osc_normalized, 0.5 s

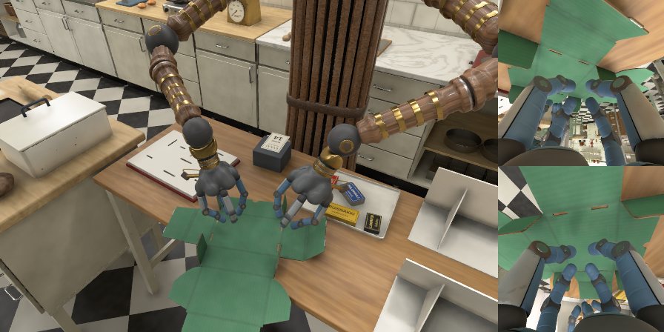R 731 -87 81, 7 32 -95, -73 66 16, 30, tips 0 -25 179, 30 0 181, 0 24 179, -25 0 179. L 708 90 115, 32 -37 -87, 15 93 -34, 30, tips 0 25 179, 25 -1 179, 0 -25 179, -25 0 179. Base. Camera 1333 276 863, -69 -33 -65, -41 91 -3

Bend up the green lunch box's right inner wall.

[0.175, -0.583, 0.053, -0.081, -0.134, -0.461, 0.69, 0.000, 0.000, 0.000, 0.000, 0.000, 0.000, 0.000, 0.000, 0.000, 0.000, 0.000, 0.000, 0.033, -0.564, 0.008, 0.163, -0.001, -0.558, 0.69, 0.000, 0.000, 0.000, -0.006, -0.002, 0.000, 0.000, 0.000, 0.000, 0.000, 0.000, 0.000, 0.000, 0.000, 0.000]
